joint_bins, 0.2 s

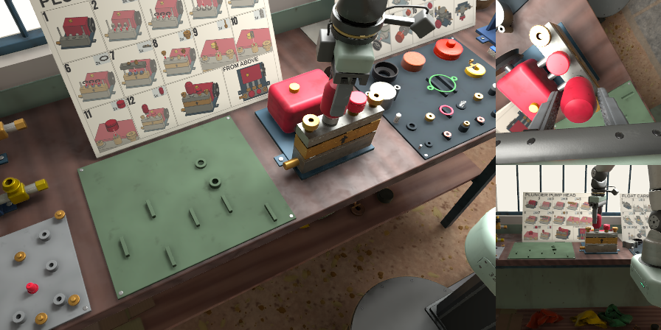R joints 65 11 5 121 -1 48 -30, 237 -356 165, 0 -1 -100, 50 87 0, 52. Torso joints 530. Camera 587 5 621, -28 -53 -80, -89 45 1

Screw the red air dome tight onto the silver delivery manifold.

148 129 150 128 123 129 51 121 128
